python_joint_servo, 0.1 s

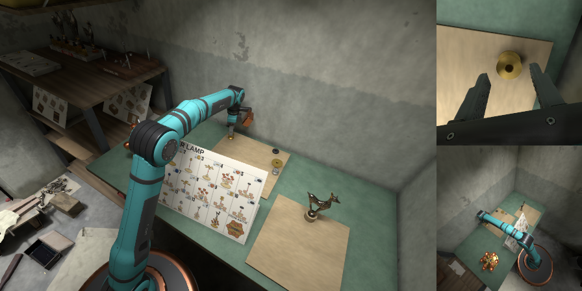R joints 17 24 80 0 76 70, 859 -241 65, 0 0 -100, 100 6 0, 52. Camera -76 -372 805, 72 16 -67, 24 -97 2
arm.servo_j([0.293, 0.426, 1.389, -0.002, 1.322, 1.222])
arm.gripper.move(0.052)

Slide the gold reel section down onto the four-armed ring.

arm.servo_j([0.292, 0.432, 1.419, -0.002, 1.286, 1.223])
